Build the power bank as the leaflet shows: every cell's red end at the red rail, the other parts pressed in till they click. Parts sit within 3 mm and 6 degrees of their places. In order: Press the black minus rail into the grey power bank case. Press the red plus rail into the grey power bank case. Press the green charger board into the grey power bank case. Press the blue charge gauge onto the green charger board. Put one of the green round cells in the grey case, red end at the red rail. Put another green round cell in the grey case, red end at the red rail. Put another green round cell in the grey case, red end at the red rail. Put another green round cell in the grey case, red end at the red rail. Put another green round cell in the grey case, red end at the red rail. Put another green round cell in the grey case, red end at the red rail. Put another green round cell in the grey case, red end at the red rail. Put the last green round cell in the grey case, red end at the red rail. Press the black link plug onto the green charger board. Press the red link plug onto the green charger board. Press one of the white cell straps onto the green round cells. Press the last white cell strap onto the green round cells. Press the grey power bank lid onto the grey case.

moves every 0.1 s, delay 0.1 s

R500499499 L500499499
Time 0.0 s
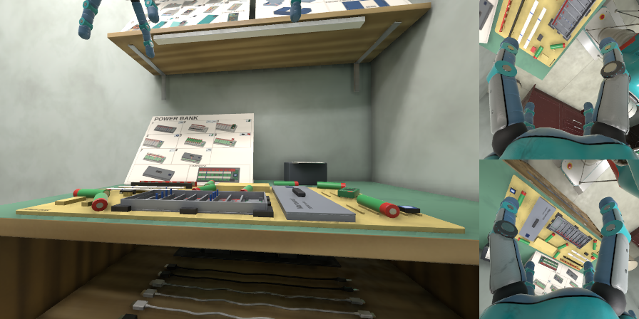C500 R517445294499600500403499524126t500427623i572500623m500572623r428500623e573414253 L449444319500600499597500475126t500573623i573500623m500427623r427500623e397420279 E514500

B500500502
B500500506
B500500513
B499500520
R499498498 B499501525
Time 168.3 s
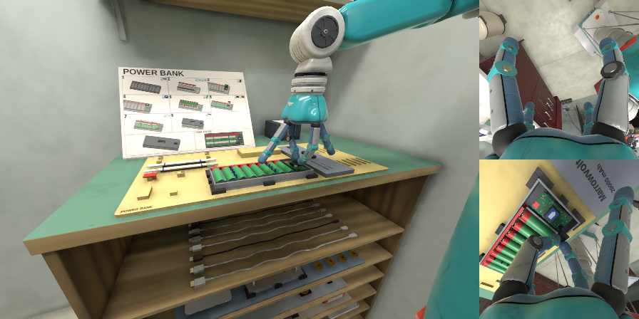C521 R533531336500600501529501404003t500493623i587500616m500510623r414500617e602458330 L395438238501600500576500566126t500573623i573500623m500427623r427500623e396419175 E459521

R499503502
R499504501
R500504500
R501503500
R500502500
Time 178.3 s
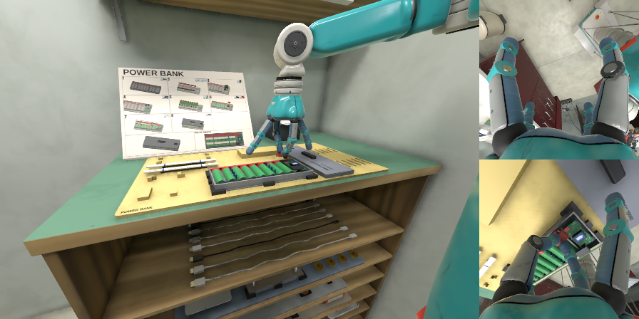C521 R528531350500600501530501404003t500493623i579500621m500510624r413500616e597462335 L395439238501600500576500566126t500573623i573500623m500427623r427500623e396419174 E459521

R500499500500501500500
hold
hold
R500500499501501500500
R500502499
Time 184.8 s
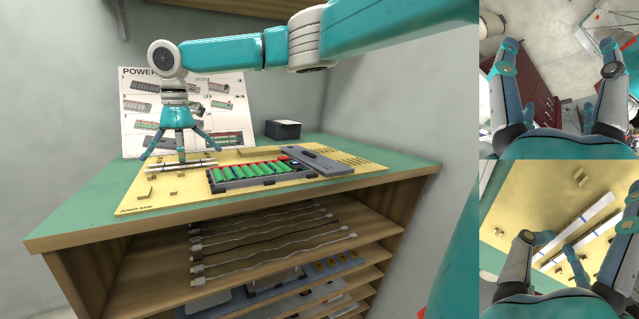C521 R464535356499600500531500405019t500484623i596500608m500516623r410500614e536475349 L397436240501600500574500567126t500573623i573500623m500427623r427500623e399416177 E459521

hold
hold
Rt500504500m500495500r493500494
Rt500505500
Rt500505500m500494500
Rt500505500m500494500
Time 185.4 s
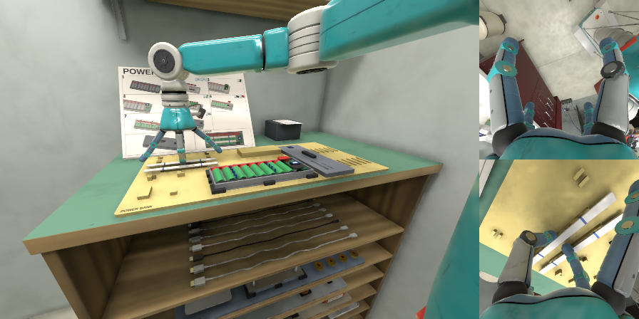C521 R464535356499600500531500405013t500487623i596500608m500513624r408500612e536475349 L397436240501600500574500567126t500573623i573500623m500427623r427500623e399416177 E459521

Rt500505500m500494500
Rt500505500m500494499
Rt500501499m500497498
Rt500506497i498500502m500490495r499500499
Rt500507496i496500504m500489494r503500502
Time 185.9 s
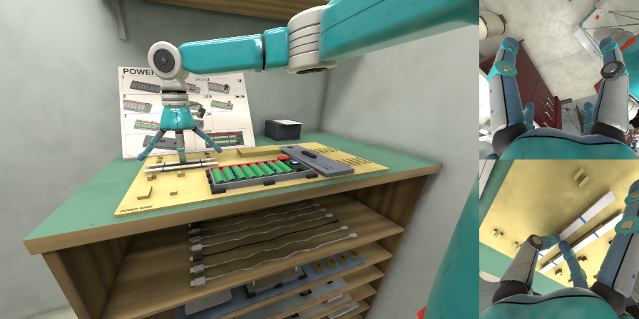C521 R464535356499600500531501405002t500492624i596500608m500508624r405500610e536475349 L397436240501600500574500567126t500573623i573500623m500427623r427500623e399416177 E459521

Ri495500504r505500504
Ri495500504r505500504
Ri495500504
Ri495500504r501500501
R501498499i494500504
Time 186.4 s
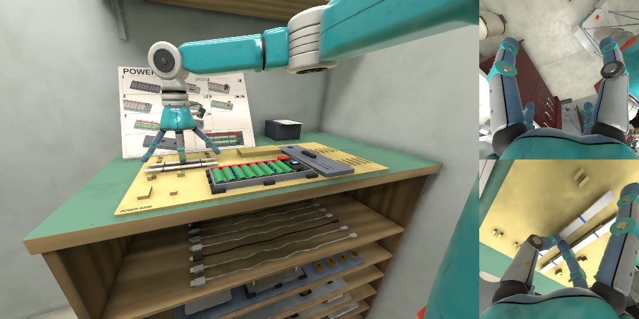C521 R464535356499600500531501405000t500493623i590500613m500506623r413500616e536475349 L397436240501600500574500567126t500573623i573500623m500427623r427500623e399416177 E459521

R502491499
R504483498
R514479495i496500502
R526481492
R537488489i496500502
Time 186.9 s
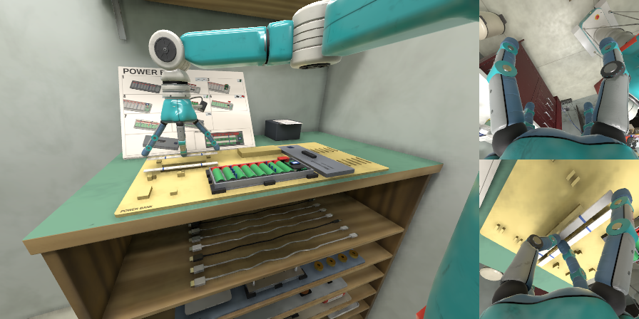C521 R467530355499600500531501405000t500493623i584500618m500506623r413500616e539473350 L397436240501600500574500567126t500573623i573500623m500427623r427500623e399416177 E459521

R543495487e541490504
R547499486 Le500500499
R549500485
R547503485500500499500
R543502487
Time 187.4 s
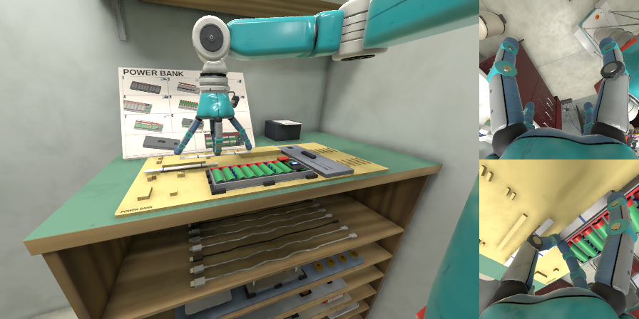C521 R490530345499600501529501404000t500493623i580500619m500506623r413500616e563471347 L395439238501600500575500566126t500573623i573500623m500427623r427500623e396419175 E459521

R536503488
R527502491
R515501495
hold
hold
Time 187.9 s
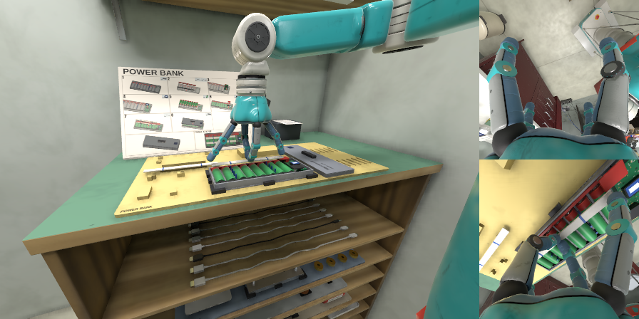C521 R507530344499600501530502405000t500493623i580500619m500506623r413500616e578466349 L397436240501600500574500567126t500573623i573500623m500427623r427500623e399416177 E459521

hold
hold
R501500498
R501502497500499499500
R501503498e498499501
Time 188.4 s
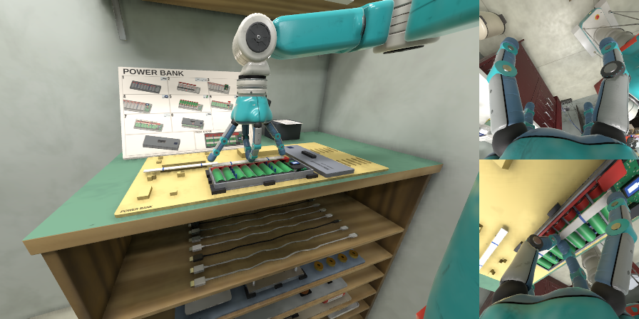C521 R507530344500600501531501405000t500493623i580500619m500506623r413500616e578466349 L397436240501600500574500567126t500573623i573500623m500427623r427500623e399416177 E459521

R501503499e499498500 Le500500500
R501502500
R501502500t500505497
R500499500t500502498i503500498m500495497r498500498
R500498499t500497499i510500494m500503499r496500497
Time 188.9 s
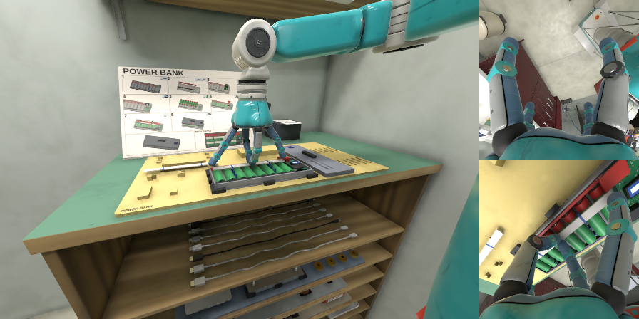C521 R507532344500600501531501405000t500493623i580500619m500506623r413500616e578466350 L397436240501600500574500567126t500573623i573500623m500427623r427500623e399416177 E459521

R500496500t500493500i511500493m500508500r491500493
R499495503t500492501i511500493m500509501
R498497508t500495501i509500493
R496499511
R497502508m500501500
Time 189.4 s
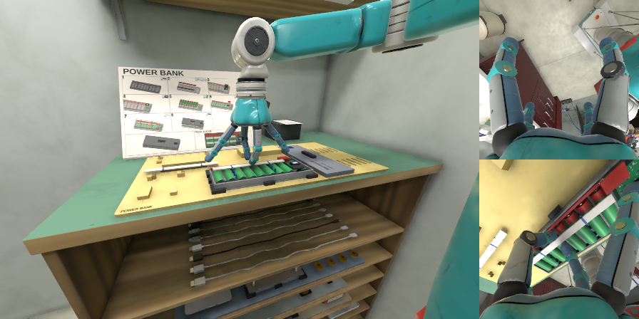C521 R506531345500600501531501405014t500486623i594500611m500513623r406500611e578466350 L397436240501600500574500567126t500573623i573500623m500427623r427500623e399416177 E459521

R500504502r498500498
R501506499i502500498
R501510500501500500500
R501511501r498500498
R501512502m500504503
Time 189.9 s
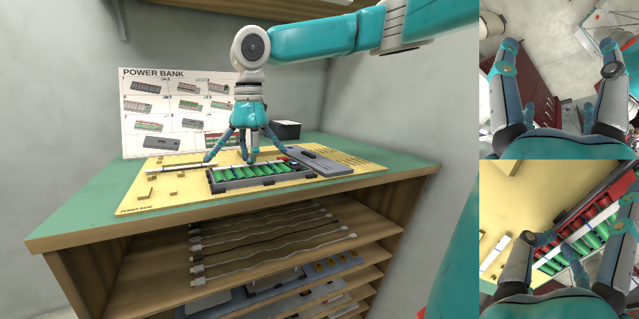C521 R506535343500600501530501405012t500486623i595500610m500512620r406500610e577469345 L395438237500600500576500566126t500573623i573500623m500427623r427500623e396419175 E459521

R500511502m500505505
R500508503m500506506
R500500503m500507507
R500492503m500508507
R501492501m500508506
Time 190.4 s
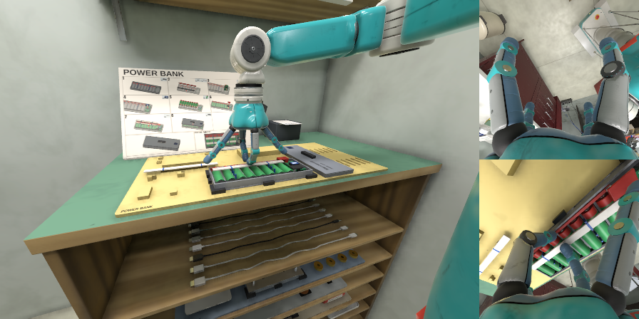C521 R506534343500600501530501405012t500486623i595500610m500512621r406500610e577470345 L395438238501600500576500566126t500573623i573500623m500427623r427500623e396419175 E459521

R501495499m500505503
Rm500498499
Rm500496497
Rm500496497
hold
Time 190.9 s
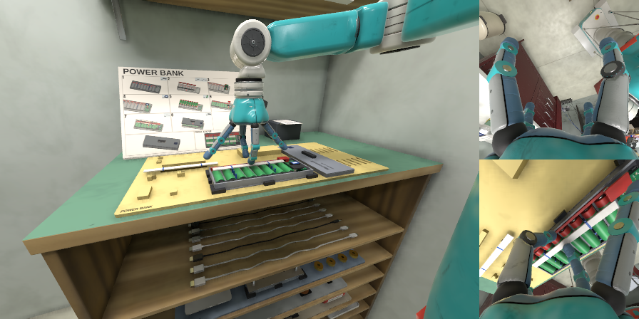C521 R506530347500600502532501405017t500486623i595500610m500516625r406500610e577466350 L397436240501600500574500567126t500573623i573500623m500427623r427500623e399416177 E459521

hold
hold
hold
hold
hold
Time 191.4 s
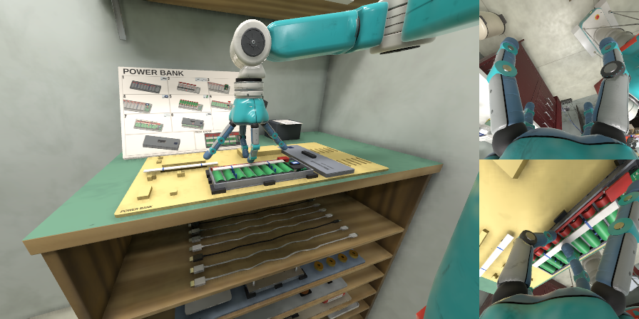C521 R506530347500600502532501405015t500486623i595500610m500514623r406500610e577466350 L397436240501600500574500567126t500573623i573500623m500427623r427500623e399416177 E459521

hold
hold
hold
hold
hold
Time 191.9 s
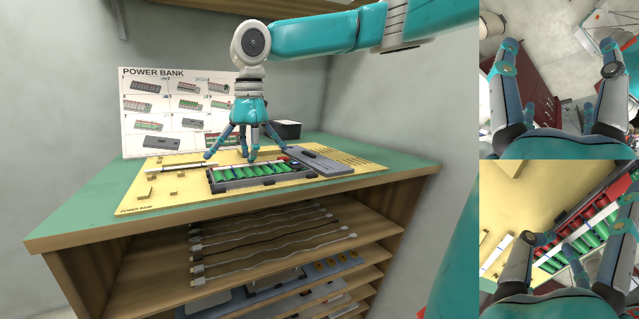C521 R506530347500600502532501405015t500486623i595500610m500514623r406500610e577466350 L397436240501600500574500567126t500573623i573500623m500427623r427500623e399416177 E459521

hold
hold
hold
R497494500
R491490500t500498500m500502500
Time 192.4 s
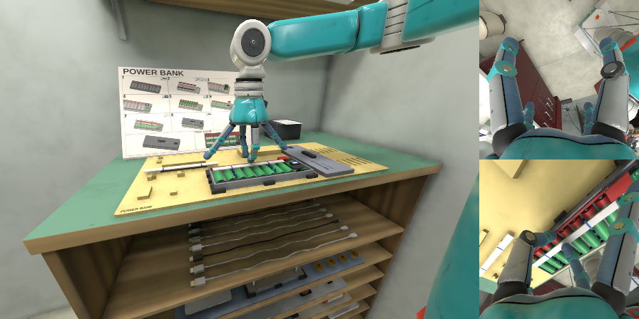C521 R506530347501600502531501405015t500486623i595500610m500514623r406500610e577466350 L397436240501600500574500567126t500573623i573500623m500427623r427500623e399416177 E459521

R479491501
R466494502
R455497502500500501500
R450499502
R450502502500501501500e449505500
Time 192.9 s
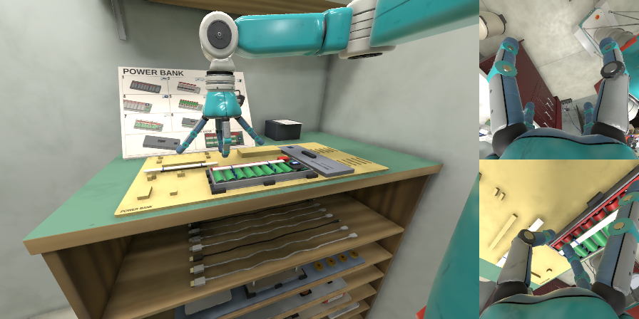C521 R488527348500600501531501405019t500484623i595500610m500516623r406500610e563468352 L397436240501600500574500567126t500573623i573500623m500427623r427500623e399416177 E459521

R452504502e452505497 Le499500500
R459503502
R469503501500500500500
R483500501
hold
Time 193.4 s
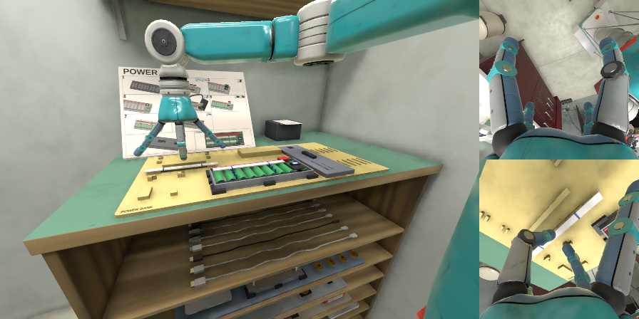C521 R467532345500600500529500404019t500484623i595500610m500516623r406500610e540474345 L395438238501600500576500566126t500573623i573500623m500427623r427500623e396419174 E459521

hold
R501499499
hold
hold
R501503499
R501507498
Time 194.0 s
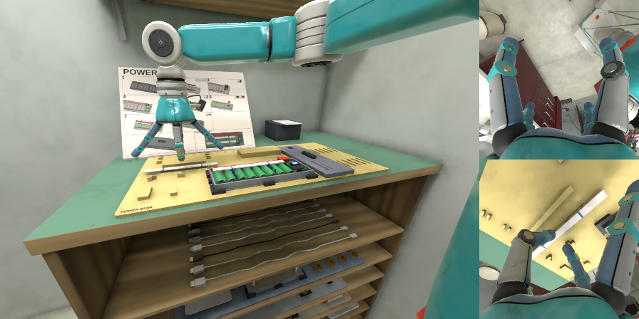C521 R466532345500600501529501404019t500484623i595500610m500516623r406500610e539474345 L395438238501600500576500566126t500573623i573500623m500427623r427500623e396419174 E459521

R500509498499500500500
R500509499
R501507500
R501504500
hold
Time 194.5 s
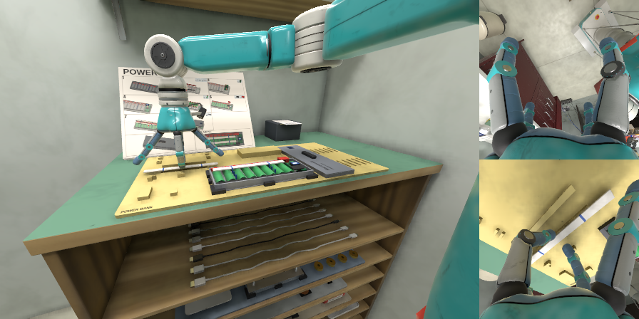C521 R466537345500600500529500404019t500484623i595500610m500516623r406500610e539477345 L395438238501600500576500566126t500573623i573500623m500427623r427500623e396419174 E459521

R500500499
Rt500504500i501500499m500496500
Rt500505500m500495500
Rt500505500m500495500
Rt500505500m500494500
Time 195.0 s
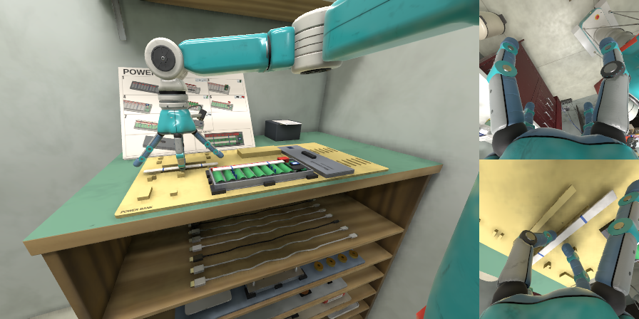C521 R466538345500600500529500404014t500487623i595500610m500514623r406500610e538478345 L395438238501600500576500566126t500573623i573500623m500427623r427500623e396419174 E459521

Rt500505500m500494500
Rt500505500m500494500
Rt500502500m500497499
Rt500503498i501500499m500494496r499500499
Rt500507496i498500502m500488494r502500502
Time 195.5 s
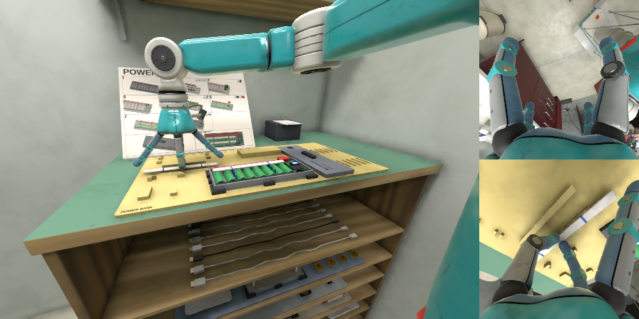C521 R466538345500600500529500404003t500492624i594500610m500509624r405500610e538478345 L395438238501600500576500566126t500573623i573500623m500427623r427500623e396419174 E459521

Ri496500503r504500504
Ri495500504m500491496r505500504
Ri496500503r505500504
Ri495500504r504500503
R501498500
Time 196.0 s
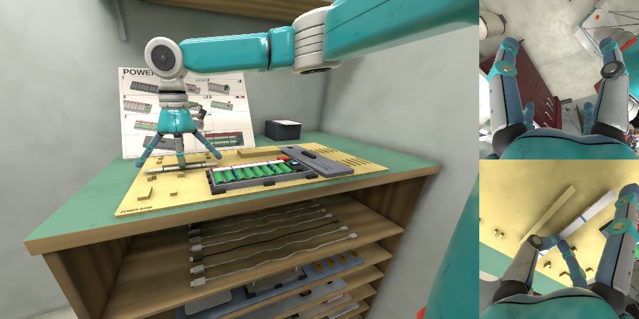C521 R466538345500600500529500404000t500493623i590500614m500506623r410500614e538478345 L395438238501600500576500566126t500573623i573500623m500427623r427500623e396419174 E459521

R502491500
R505483498i499500500r502500501
R515479495
R526481492
R536488490r503500502
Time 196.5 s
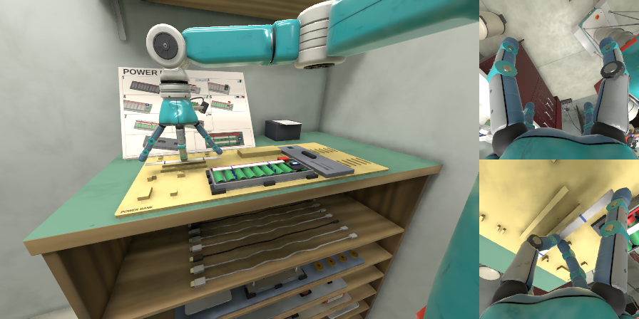C521 R469532344499600500529500404000t500493623i584500618m500506623r414500617e542475346 L395438238501600500576500566126t500573623i573500623m500427623r427500623e396419174 E459521

R543495488500500500500
R547499486e544491501
R549501486
R547502487
R543503488
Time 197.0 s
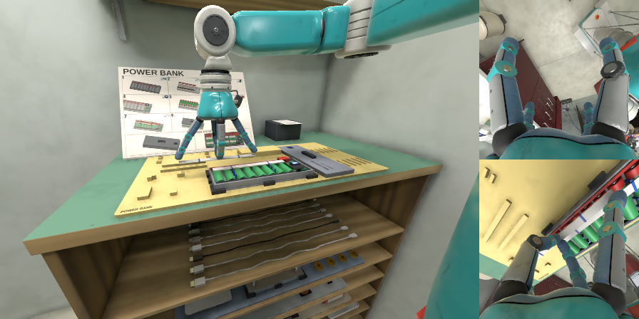C521 R492530338499600501529501404000t500493623i582500619m500506623r417500618e564470346 L395438238501600500575500566126t500573623i573500623m500427623r427500623e396419174 E459521

R535503489
R527503492500500499500
R515501495
hold
hold
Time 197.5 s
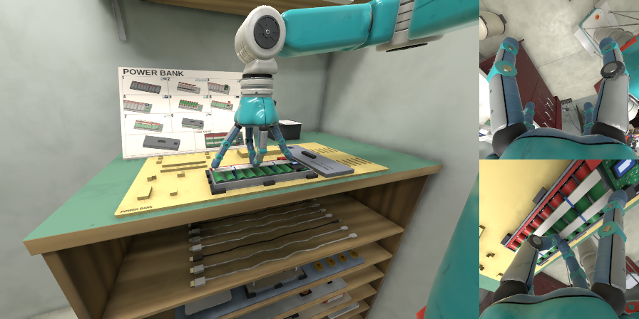C521 R509532333500600501529501404000t500493623i582500619m500506623r417500619e580468343 L395438238501600500576500566126t500573623i573500623m500427623r427500623e396419175 E459521

hold
hold
R500500499
R500502498
R500503498
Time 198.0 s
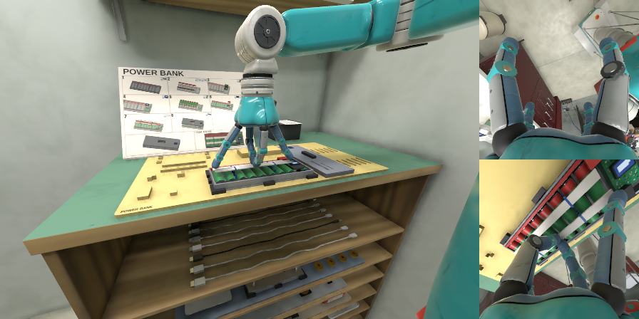C521 R509532333500600501529501404000t500493623i582500619m500506623r417500619e580468343 L395438238501600500576500566126t500573623i573500623m500427623r427500623e396419175 E459521

R500503499501499500500
R501503500
R501502500
R501499500t500502498m500496496r497500498
R501498500t500497500i507500495m500503499r492500494
